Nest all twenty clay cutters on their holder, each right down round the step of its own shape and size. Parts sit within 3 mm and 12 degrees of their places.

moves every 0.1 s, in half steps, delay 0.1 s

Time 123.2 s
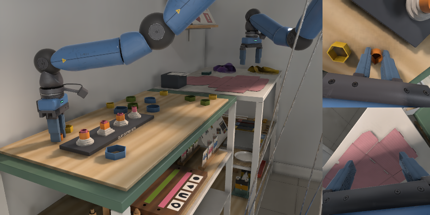C516 R618543611500600500411500454094e644509540 L424576446500600499492499400024e501498444

hold
hold
L500488500
L500474502
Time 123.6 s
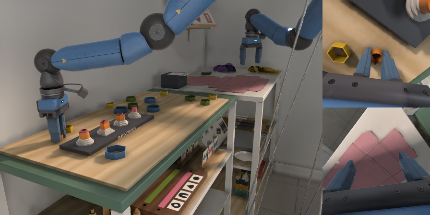C516 R618543611500600500411500454094e644509540 L424575446500600499492499400024e502498444

L507454504
L517438512502504500500
L536440528502508500500
L559454547500512500500
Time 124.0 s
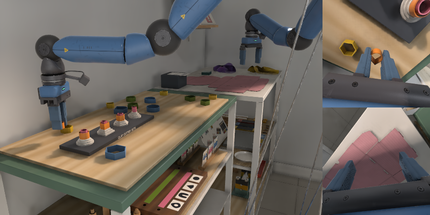C516 R618543611500600500411500454094e644509540 L428563449500600500489500401024e508504445

L582474564500518500500
L597490577500522498500
L603500582500522498500
L603502582500522498500
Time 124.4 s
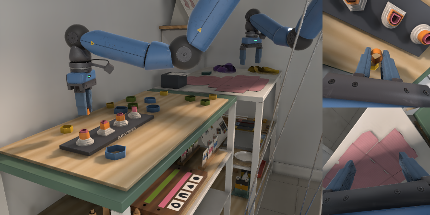C516 R618544611500600500411500454094e644509540 L444560463499600500476499403024e520513449

L605504581501522498500
L605504581501522498500
L595504575500520500500
L582504564500518500500
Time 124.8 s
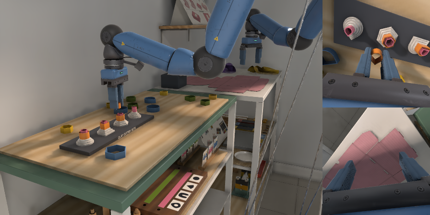C516 R618543611500600500411500454094e644509540 L469560482499600499459499409024e541521452

L559504545501514498500
L536502528501508498500
L516502515
hold
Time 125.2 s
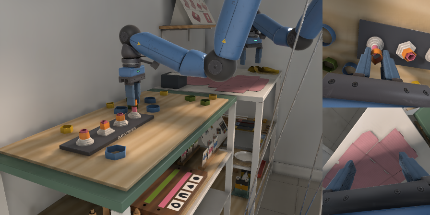C516 R618544612500600500411500454094e644509540 L478561489500600500453500412024e546522453

hold
hold
L500502500
L498508500
L500520500
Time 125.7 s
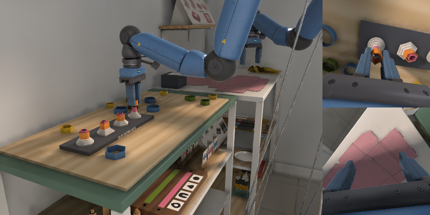C516 R618544611500600500411500454094e644509540 L478561489500600500453500412024e546522453

L500528500
L500526500
L500518500
L500512500
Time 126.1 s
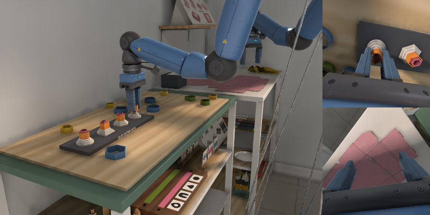C516 R618544611500600500411500454094e644509540 L478566489500600500453500412024e547523452

L500508500500502500510
L500504500500502500508
hold
hold
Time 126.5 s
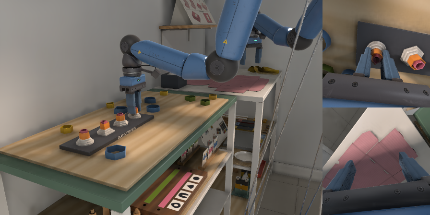C516 R618544611500600500411500454094e644509540 L478568489500600500453500412026e547523452

hold
hold
hold
hold
L500490498
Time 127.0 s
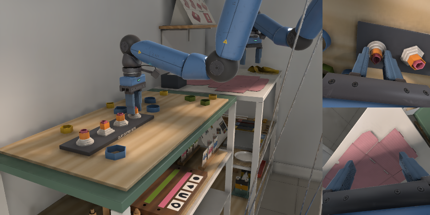C516 R618544611500600500411500454094e644509540 L478568489500600500453500412032e547523452

L501480498
L502470500
L505464503500500500514
L518472516
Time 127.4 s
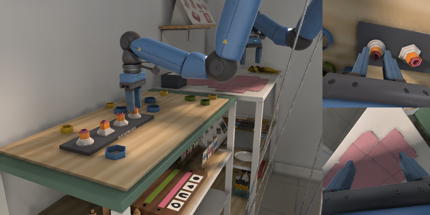C516 R618543611500600500411500454094e644509540 L478563489500600500453500412032e547523452

L537484532
L561494553500498500500
L581498570
L596500581
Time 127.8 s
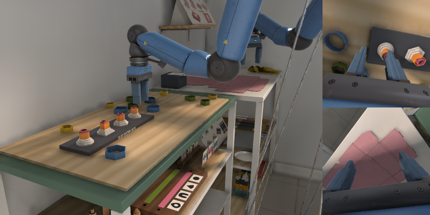C516 R618543611500600500411500454094e644509540 L488560498500600500453500412046e552523453

L604500587
L605500589
L605500589
L605502591
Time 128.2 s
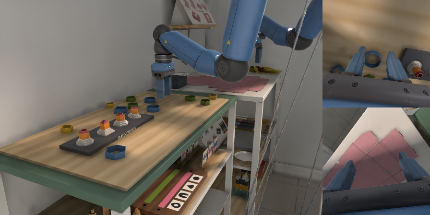C516 R618543611500600500411500454094e644509540 L510560517499600500453499412046e557524456

L605504591
L605508591501498498500
L605514591
L605520591
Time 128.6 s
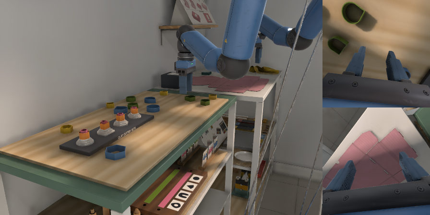C516 R618543611500600500411500454094e644509540 L534562537500600500454499411046e559522466

L603526590
L595528582500498500500
L581524570
L558516551
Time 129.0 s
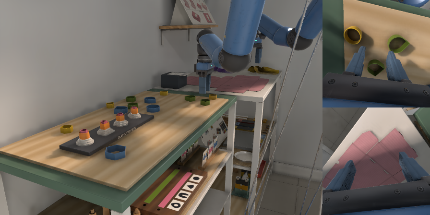C516 R618544612500600500411500454094e644509540 L555567556499600499455499411046e564518479

L534510531
L514504515
hold
hold
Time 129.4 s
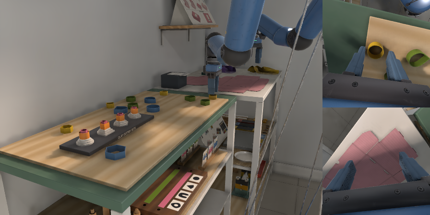C516 R618544612500600500411500454094e644509540 L562569562500600499455499411046e565516482

hold
L500504500
L500512500
L500520500
